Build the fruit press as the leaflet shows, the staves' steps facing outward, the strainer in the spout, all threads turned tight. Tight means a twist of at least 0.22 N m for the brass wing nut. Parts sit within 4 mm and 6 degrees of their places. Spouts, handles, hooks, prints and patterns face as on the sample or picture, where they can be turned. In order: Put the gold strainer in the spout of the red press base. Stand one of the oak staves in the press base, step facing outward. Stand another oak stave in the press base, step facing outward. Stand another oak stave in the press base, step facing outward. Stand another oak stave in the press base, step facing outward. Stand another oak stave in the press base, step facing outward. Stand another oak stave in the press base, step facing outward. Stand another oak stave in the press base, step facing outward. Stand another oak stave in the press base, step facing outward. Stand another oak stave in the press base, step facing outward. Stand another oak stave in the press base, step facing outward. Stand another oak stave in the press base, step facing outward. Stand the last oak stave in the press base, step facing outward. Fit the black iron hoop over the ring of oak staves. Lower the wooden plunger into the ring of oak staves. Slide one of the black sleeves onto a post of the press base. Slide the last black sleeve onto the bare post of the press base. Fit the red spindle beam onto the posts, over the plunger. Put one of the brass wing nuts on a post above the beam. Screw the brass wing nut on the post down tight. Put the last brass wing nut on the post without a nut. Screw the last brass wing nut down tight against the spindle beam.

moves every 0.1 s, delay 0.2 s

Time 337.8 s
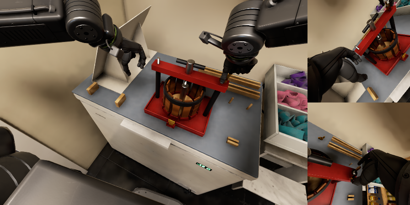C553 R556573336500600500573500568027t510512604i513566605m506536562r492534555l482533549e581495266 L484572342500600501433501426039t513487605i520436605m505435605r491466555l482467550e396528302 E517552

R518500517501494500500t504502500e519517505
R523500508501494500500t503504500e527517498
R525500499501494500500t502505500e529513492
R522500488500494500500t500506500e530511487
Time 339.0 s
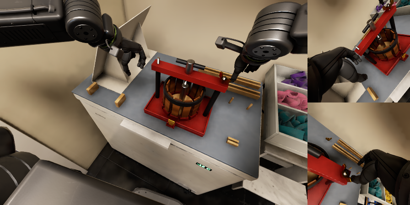C553 R562573335501600500555499583022t512517604i513566605m506536562r492534555l482533549e597503261 L484572342500600501433501426039t513487605i520436605m505435605r491466555l482467550e396528301 E517552

R483500518500494501500
R492499523500494500500t503496500
R500499524500494500500t505499500e494506511
R510499521500494500500
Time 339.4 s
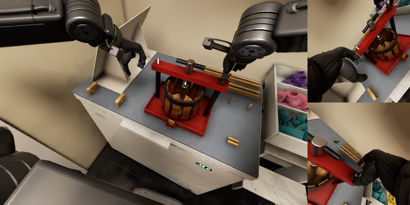C553 R554573337500600500548500588028t508511604i513566605m506536562r492534555l482533549e594503266 L484572342500600501433501426039t513487605i520436605m505435605r491466555l482467550e396528302 E517552

R518500515501494500500t505504500
R524500506501494500500t503506500
R525499497501494500500t501507500
R520499487500493500500t499507500
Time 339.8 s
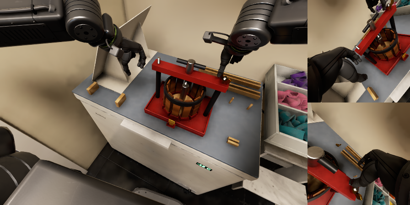C553 R556573345501600500541500591032t514506604i513566605m506536562r492534555l482533549e594506268 L484572342501600501433501426039t513487605i520436605m505435605r491466555l482467550e396528301 E517552

R513499481500494500500t497505500
R506500483500496500500
Rt495500501
hold
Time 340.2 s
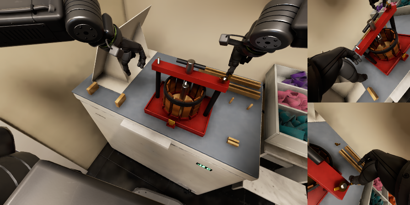C553 R563572343501600500534500594024t517515604i513566605m506536562r492534555l482533549e601507262 L484572342501600500433501426039t513487605i520436605m505435605r491466555l482467550e396528301 E517552

Rt496497500
Rt497496500
R500500497500499500500t497495500
R498499489500497501500t498495500
